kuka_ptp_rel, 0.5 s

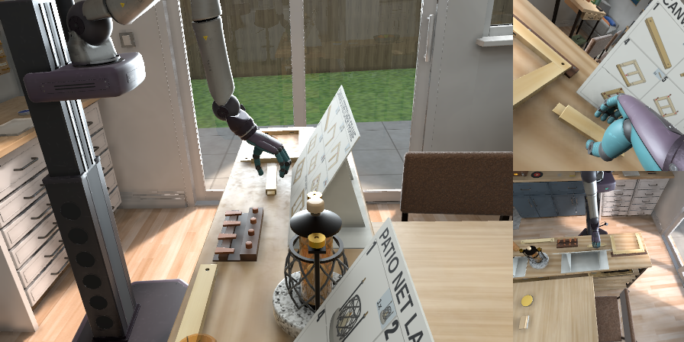R joints 19 72 7 104 -5 -32 -10, 526 -68 36, 0 0 -100, 100 -5 0, 46, tips 15 16 124, 21 77 126, 4 78 125, -13 78 121, -28 80 109. Torso joints 917. Base. Camera 518 -1178 552, -3 91 -42, 100 0 -7

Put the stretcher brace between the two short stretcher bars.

PTP_REL {A1 -0.10, A2 2.44, A3 -0.13, A4 -1.86, A5 -0.22, A6 -0.59, A7 0.02}
GRIP(43.2)
SET_thumb({thumb_x 0.0, thumb_y 1.6, thumb_z -0.1})
SET_index({index_x 0.0, index_y -2.0, index_z 0.0})
SET_middle({middle_x 0.0, middle_y -1.1, middle_z 0.0})
SET_ring({ring_x 0.0, ring_y -1.8, ring_z 0.0})
SET_little({little_x 0.0, little_y -1.8, little_z 0.0})
